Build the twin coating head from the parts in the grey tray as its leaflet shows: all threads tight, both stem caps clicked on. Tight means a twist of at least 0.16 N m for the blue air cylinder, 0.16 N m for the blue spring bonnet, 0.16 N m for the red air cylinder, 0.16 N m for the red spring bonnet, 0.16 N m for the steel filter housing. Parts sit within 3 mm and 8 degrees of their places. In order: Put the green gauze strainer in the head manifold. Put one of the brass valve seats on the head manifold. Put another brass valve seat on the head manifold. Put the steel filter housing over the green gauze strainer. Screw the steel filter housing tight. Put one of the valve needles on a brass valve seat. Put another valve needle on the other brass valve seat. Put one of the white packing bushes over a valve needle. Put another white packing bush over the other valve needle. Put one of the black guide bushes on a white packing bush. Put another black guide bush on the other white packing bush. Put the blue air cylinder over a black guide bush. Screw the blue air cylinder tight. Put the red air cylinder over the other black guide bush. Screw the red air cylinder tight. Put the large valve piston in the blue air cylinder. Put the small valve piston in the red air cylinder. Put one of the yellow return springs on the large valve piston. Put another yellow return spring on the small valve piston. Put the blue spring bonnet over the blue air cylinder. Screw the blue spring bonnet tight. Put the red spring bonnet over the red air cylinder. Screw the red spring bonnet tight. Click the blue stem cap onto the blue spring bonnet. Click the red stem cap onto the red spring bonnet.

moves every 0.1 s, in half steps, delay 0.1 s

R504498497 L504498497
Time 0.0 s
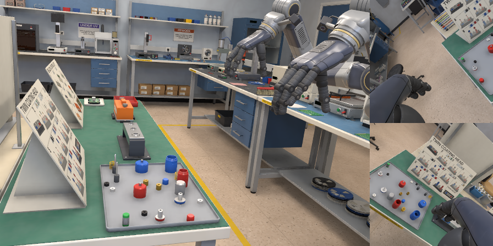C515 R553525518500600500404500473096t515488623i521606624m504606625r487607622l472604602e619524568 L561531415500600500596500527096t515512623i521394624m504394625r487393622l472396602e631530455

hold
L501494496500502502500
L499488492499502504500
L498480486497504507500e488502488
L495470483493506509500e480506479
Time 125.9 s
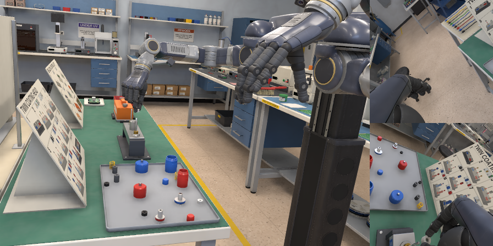C515 R463568548500600500466500406003t516533624i516558626m507544569r490541561l478540555e533521616 L538521388500600500597500526096t515512623i521394624m504394625r487393622l472396602e622518378

Rt500505499
hold
hold
hold
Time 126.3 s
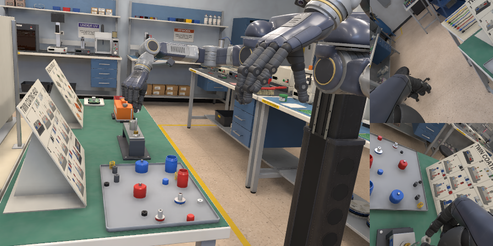C515 R463568548500600500466500406003t516533624i516558626m507544569r490541561l478540555e533521616 L538521388500600500597500526096t515512623i521394624m504394625r487393622l472396602e622518378

R502500500
hold
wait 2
R504508499
R504516499
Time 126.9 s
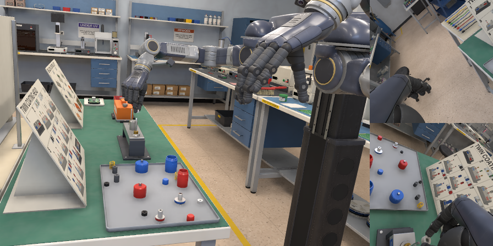C515 R463569548500600500466500406003t515533624i516558626m507544569r490541561l478540555e533521616 L538521388500600500597500526096t515512623i521394624m504394625r487393622l472396602e622518378

R502522500
R500526500
R500524498
R502520500e500506498
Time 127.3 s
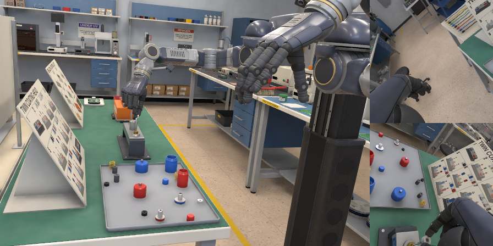C515 R463574548500600500466500406003t515533624i516558626m507544569r490541561l478540555e533524615 L538521388500600500597500526096t515512623i521394624m504394625r487393622l472396602e622518378

R502526502e502512498
R502536502e499516496
R502540500e499520496
R502538500e501522496
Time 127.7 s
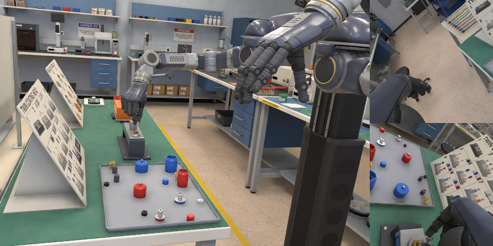C515 R463581548500600500466500406003t515533624i516558626m507544569r490541561l478540555e534527615 L538521388500600500597500526096t515512623i521394624m504394625r487393622l472396602e622518378

R502528500e499514496
R502516502
R502506502
hold
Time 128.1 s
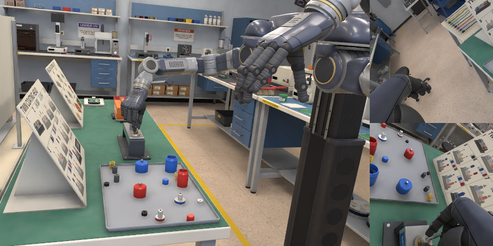C515 R463586548500600500466500406003t515533624i516558626m507544569r490541561l478540555e534530614 L538521388500600500597500526096t515512623i521394624m504394625r487393622l472396602e622518378

hold
Rt500502499i501497499
Rt500501500i500499500
Rt500499500i500502500
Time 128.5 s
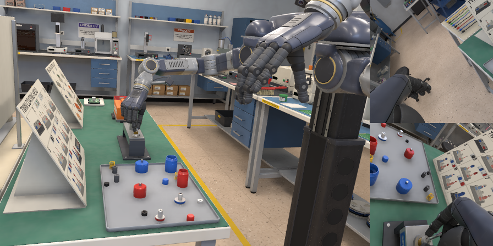C515 R463586548500600500466500406004t515533624i516558626m507544569r490541561l478540555e534530614 L538521388500600500597500526096t515512623i521394624m504394625r487393622l472396602e622518378

Rt500497500i499503500
Rt500496500i499504500
Rt500496500i499504500
Rt500499500i500504500m500500502r500500502l500500502
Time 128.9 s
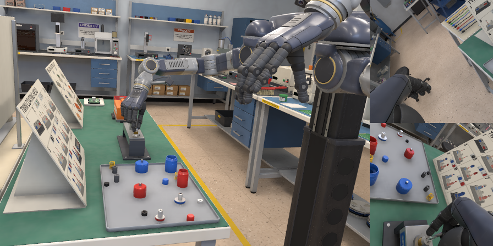C515 R463586548500600500466500406009t515529625i515562626m507544569r490541561l478540555e534530614 L538521388500600500597500526096t515512623i521394624m504394625r487393622l472396602e622518378

Rt500501500l500499503
Ri500501500m500500502r500500502l501499503
Rm500500502r500500502l501499502
R502492500r500500502
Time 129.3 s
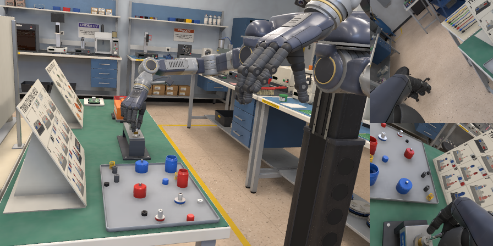C515 R463586548500600500466500406010t515529625i515564626m507544571r490541563l479539558e534530614 L538521388500600500597500526096t515512623i521394624m504394625r487393622l472396602e622518378

R502482500m499500502r500500502l500500501
R502466500
R502450502
R502442500500498500500t500497500i500502499m500500501e497472505
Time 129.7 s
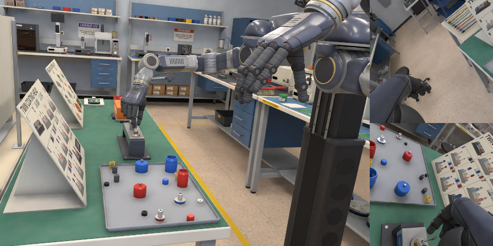C515 R463581548500600500466500406010t515529625i515564626m506544573r490541565l478539559e534529615 L538521388500600500597500526096t515512623i521394624m504394625r487393622l472396602e622518378

R504444497500496500500e494470503
R513456483500494500500e494476501
R528470461500492500500e489480498
R542484438500490500500e487490494
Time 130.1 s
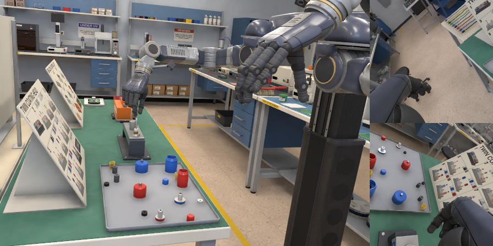C515 R465570545500600500469500405014t515527625i515566625m506544574r490541566l478539560e533523615 L538521388500600500597500526096t515512623i521394624m504394625r487393622l472396602e622518378

R552496422500488500500e480496489
R556504415498484500500e473498484
R558512415498484500500e468500481
R558516415500484500500e461498476
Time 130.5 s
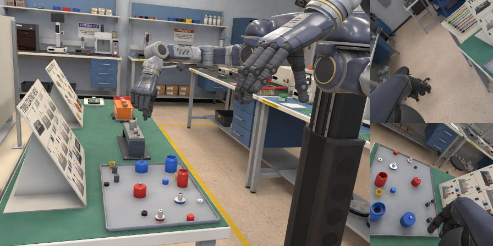C515 R475570528500600500479500402014t515526625i515566625m506544574r490541566l478539560e529521613 L538521388500600500597500526096t515512623i521394624m504394625r487393622l472396602e622518378

R558518415500482500500e456502471
R556520415500482500500e451508462
R556524415498482500500e450510458
R557526417498482500500e449510454
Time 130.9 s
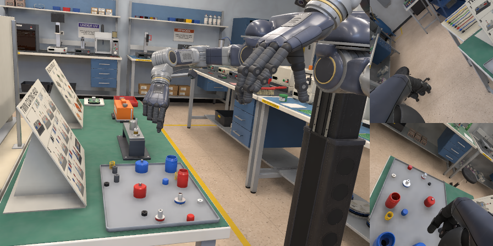C515 R488575509500600501492501400014t515526625i515566625m506544574r490541566l478539560e519521607 L538521388500600500597500526096t515512623i521394624m504394625r487393622l472396602e622518378

R555526420500482500500e445512442
R555528418500482500500e444512436
R555532418498484500500e450518432
R553534420498484500500e455522427
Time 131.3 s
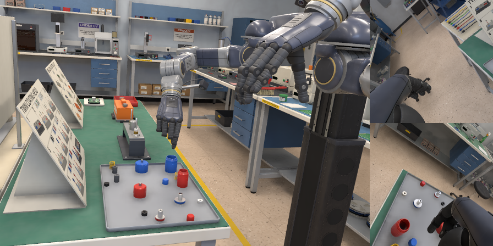C515 R499581491500600501506501400014t515526625i515566625m506544574r490541566l478539560e508523595 L538521388500600500597500526096t515512623i521394624m504394625r487393622l472396602e622518378

R554536422498484500500e458520422
R554542424500484500500
R552546424500484500500
R549548431498486500500
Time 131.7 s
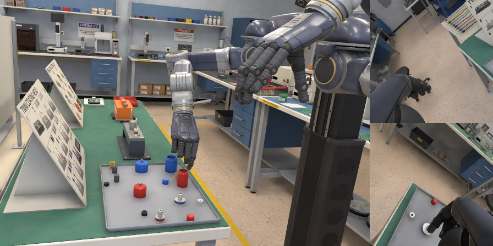C515 R511590473500600501519501402014t515526625i515566625m506544574r490541566l478539560e498528577 L538521388500600500597500526096t515512623i521394624m504394625r487393622l472396602e622518378

R542548440498488500500e487528427
R533542454498492500500
R520532472498496500500
R510518490
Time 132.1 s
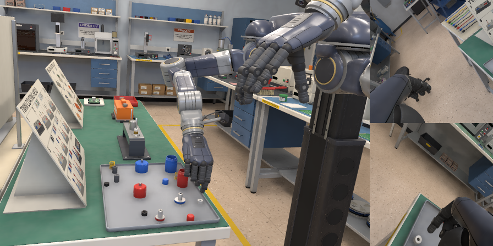C515 R519600460500600500526500403014t515526625i515566625m506544574r490541566l478539560e495534561 L538521387500600500597500526096t515512623i521394624m504394625r487393622l472396602e622518378

R504506499
hold
hold
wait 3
R501500504
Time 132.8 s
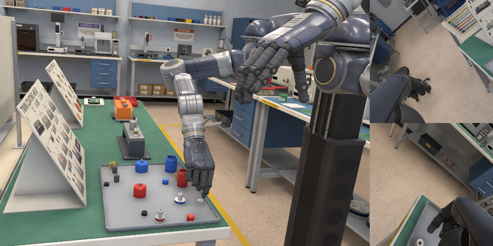C515 R519601459500600500526500404014t515526625i515566625m506544574r490541566l478539560e495536559 L538521388500600500597500526096t515512623i521394624m504394625r487393622l472396602e622518378

hold
hold
hold
R501506504
R501514504
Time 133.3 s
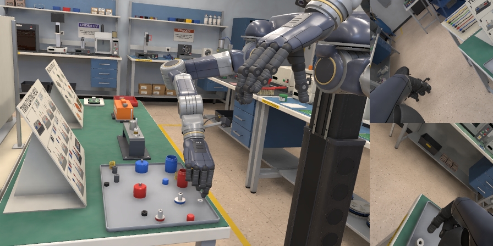C515 R519602460500600500526500404014t515526625i515566625m506544574r490541566l478539560e495536559 L538521388500600500597500526096t515512623i521394624m504394625r487393622l472396602e622518378

R500524502
R502528502
R502522502
R500514502
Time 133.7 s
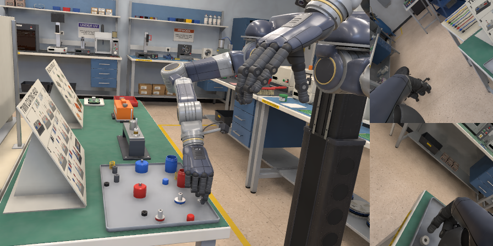C515 R519607460500600500526500404014t515526625i515566625m506544574r490541566l478539560e496539559 L538521388500600500597500526096t515512623i521394624m504394625r487393622l472396602e622518378

hold
R503502504
Rt500506500i500497501
Ri500496500
Rt500507500i500495500
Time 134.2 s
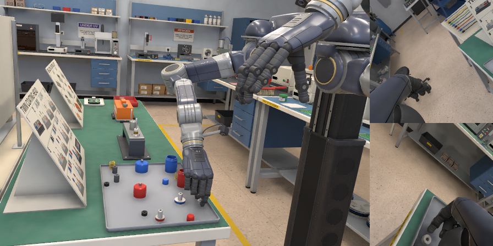C515 R519608460500600500526500404014t515527625i515566625m506544574r490541566l478539560e497540559 L538521388500600500597500526096t515512623i521394624m504394625r487393622l472396602e622518378

Rt500506500i500493500
Rt500506500
Rt500507500i501494500
Rt501503499i501495499
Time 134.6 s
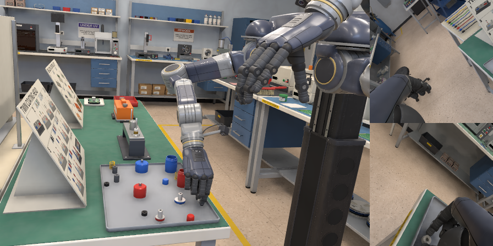C515 R519608460500600500526500404004t515534625i515560626m506544574r490541566l478539560e497540559 L538521388500600500597500526096t515512623i521394624m504394625r487393622l472396602e622518378

Rt500505498i501494498m500500498r500500499l501500498
Rm500500497r500500497
Rm500500497l500500497
Rm500500497r500500497
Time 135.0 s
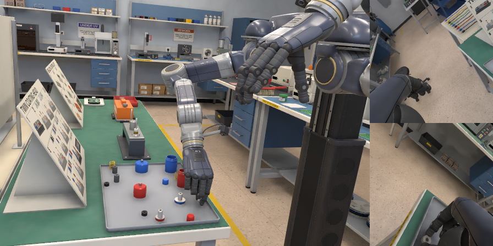C515 R519608460500600499526499404003t515534625i516559626m506544573r490541564l479539558e497540559 L538521388500600500597500526096t515512623i521394624m504394625r487393622l472396602e622518378

hold
hold
R501490504
R501472506
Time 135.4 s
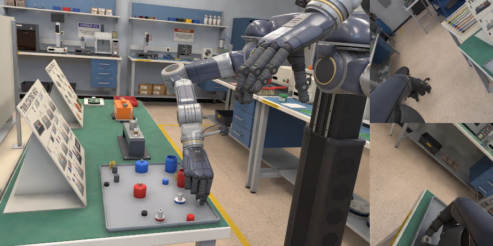C515 R519608460500600500526500404003t515534625i516559626m506544570r490541562l478539556e497540559 L538521388500600500597500526096t515512623i521394624m504394625r487393622l472396602e622518378

R494446513e490464514
R489426528
R478420548
R469424566
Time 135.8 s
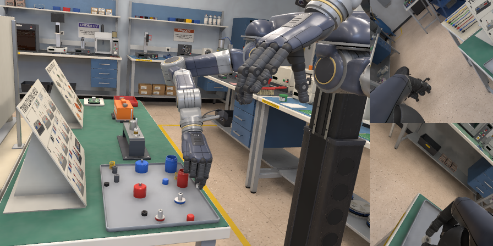C515 R517595464500600500526500404003t514534625i516559626m506544570r490541562l478539556e495534563 L538521387500600500597500526096t515512623i521394624m504394625r487393622l472396602e622518378

R461434578t502505499l501501499
R458444584e526468583
R456452587e534474579
R454456589502498500500e539482576
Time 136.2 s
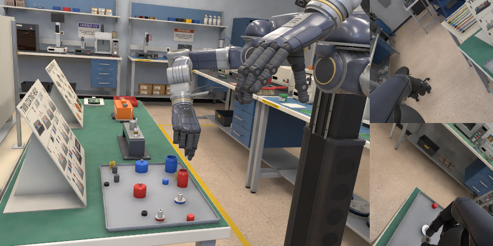C515 R508582481499600499526500403003t515534625i516559626m506544570r490541561l479540555e499526580 L538521388500600500597500526096t515512623i521394624m504394625r487393622l472396602e622518378

R455462591e545490571
R453468593e550498568
R451470594e549494559
R451474594e548492553
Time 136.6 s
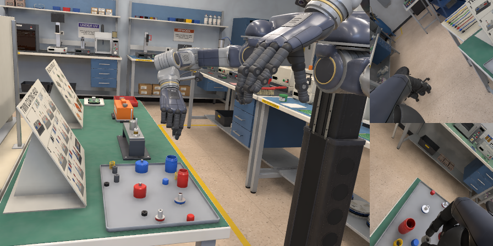C515 R498574500500600500527500404003t515534625i516559626m506544570r490541561l479540555e509524597 L538521388500600500597500526096t515512623i521394624m504394625r487393622l472396602e622518378

R449476594e544496543
R451478594e541498536
R451480594e533496527
R451482596e528494522
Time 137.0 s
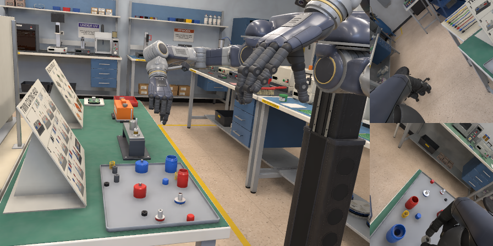C515 R487569520500600500527500404003t515534625i516559626m506544570r490541561l479540555e520523607 L538521388500600500597500526096t515512623i521394624m504394625r487393622l472396602e622518378

R451486596e523492518
R449488596e518494513
R449488596e512494508
R451490596e503488504
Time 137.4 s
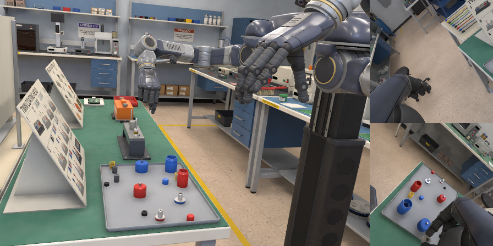C515 R476565541500600500527500404003t515534625i516559626m506544570r490541561l479540555e526522611 L538521388500600500597500526096t515512623i521394624m504394625r487393622l472396602e622518378

R451494596e498488500
R451496596500500500500e491490495
R451502594e484490491
R451506592e475492484
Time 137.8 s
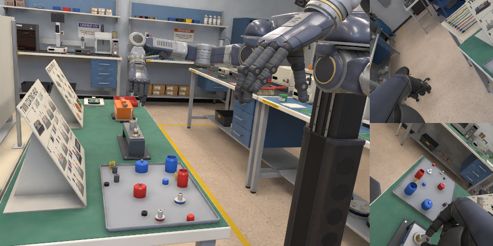C515 R465564562500600499527499404003t515534625i516559626m506544570r490541561l479540555e526520612 L538521388500600500597500526096t515512623i521394624m504394625r487393622l472396602e622518378

R454510587e472492480
R461512578e468492477
R471514556
R483514533
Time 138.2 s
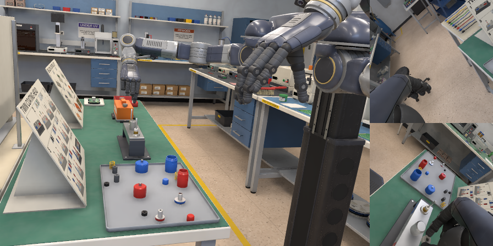C515 R455567580500600499527499404003t515534625i516559626m506544570r490541561l479540555e520519608 L538521388500600500597500526096t515512623i521394624m504394625r487393622l472396602e622518378

R494508513
hold
hold
hold
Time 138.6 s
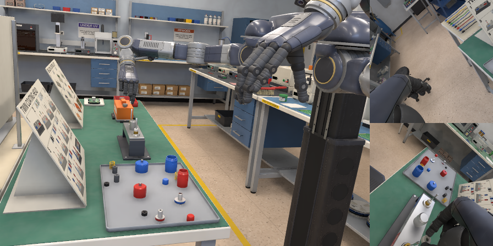C515 R453568583500600499527499404003t515534625i516559626m506544570r490541561l479540555e518519606 L538521388500600500597500526096t515512623i521394624m504394625r487393622l472396602e622518378

hold
hold
R504500497
hold
hold
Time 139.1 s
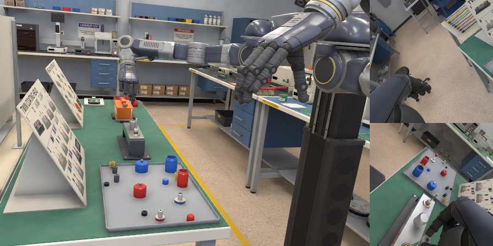C515 R454568583500600500527500404003t515534625i516559626m506544570r490541561l479540555e518519606 L538521388500600500597500526096t515512623i521394624m504394625r487393622l472396602e622518378

hold
R502506500
R502516500
R502524500t500505498
R502526500
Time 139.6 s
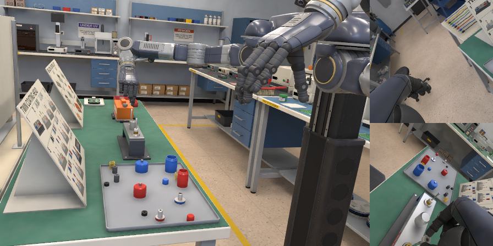C515 R454571583500600500527500404003t515534625i516559626m506544570r490541561l479540555e518520606 L538521388500600500597500526096t515512623i521394624m504394625r487393622l472396602e622518378

R502522500
R502520502
R502526502
R502536500e495512495
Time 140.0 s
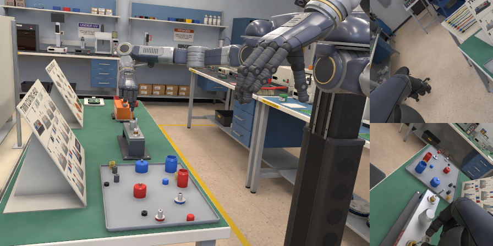C515 R454576583500600500527500404003t515534624i516559626m506544570r490541561l479540555e518523606 L538521388500600500597500526096t515512623i521394624m504394625r487393622l472396602e622518378

R502540500
R502538502
R502528502
R502516500
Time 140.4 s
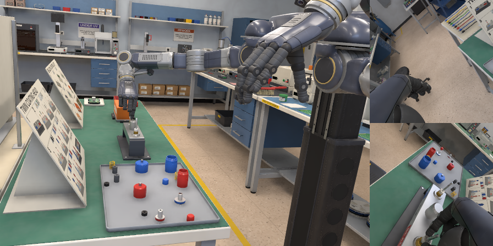C515 R454585583500600500527500404003t515534624i516559626m506544570r490541561l479540555e518526605 L538521388500600500597500526096t515512623i521394624m504394625r487393622l472396602e622518378

hold
R502500500
hold
hold
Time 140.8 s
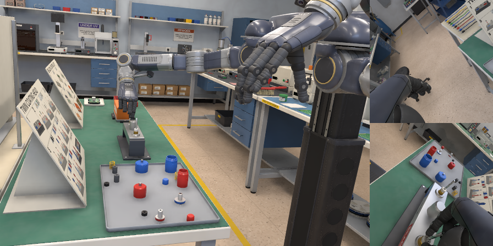C515 R453586583500600500527500404003t515534624i516559626m506544570r490541561l479540555e517527604 L538521388500600500597500526096t515512623i521394624m504394625r487393622l472396602e622518378

hold
Rt500502499i500498499
Rt499500500i500499500
Rt500499500i500502500
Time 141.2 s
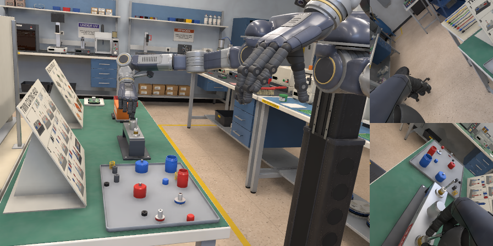C515 R453586583500600500527500404004t515533624i516559626m506544570r490541561l479540555e517527604 L538521388500600500597500526096t515512623i521394624m504394625r487393622l472396602e622518378

Rt501497500i500503500
Rt501496500i500504500
Ri499504500
Rt500499500m500500502r500500502l500500502
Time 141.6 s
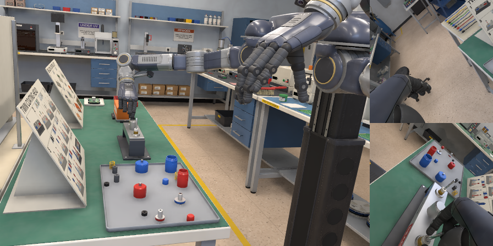C515 R453586583500600500527500404009t515530624i516562626m506544570r490541561l479540555e517527604 L538521388500600500597500526096t515512623i521394624m504394625r487393622l472396602e622518378

hold
R502492500m500500502r500499503
R502480500m500500502r500500502l500500502
R502464502r500500502
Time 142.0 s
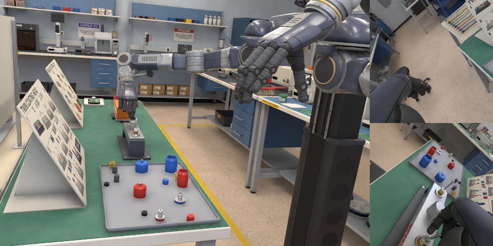C515 R453585583500600500527500404010t515529624i515564626m506544572r490540564l479540557e517527604 L538521388500600500597500526096t515512623i521394624m504394625r487393622l472396602e622518378

R502448502i500499500
R504442497t500497500i500502499m500499501r500500501l500499501e501468506
R503444495
R502456477t500498500
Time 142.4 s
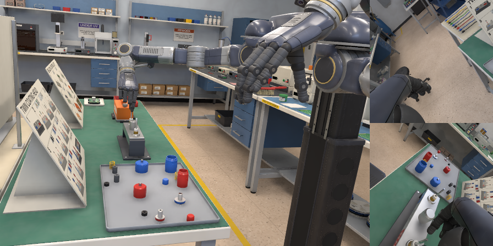C515 R453574583500600500527500404011t515528624i515565625m506544574r490540566l478539559e518522606 L538521388500600500597500526096t515512623i521394624m504394625r487393622l472396602e622518378

R501470449l501500500
R501484423
R500496405e490504490
R501504396e483504485
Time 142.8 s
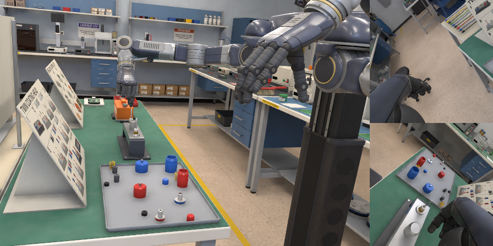C515 R453569570500600500527500404013t515527624i515566625m506543574r490540566l479539559e517520605 L538521388500600500597500526096t515512623i521394624m504394625r487393622l472396602e622518378

R501510396e476508478
R501516396e475512474
R501518398e473512470
R501520398e470514465
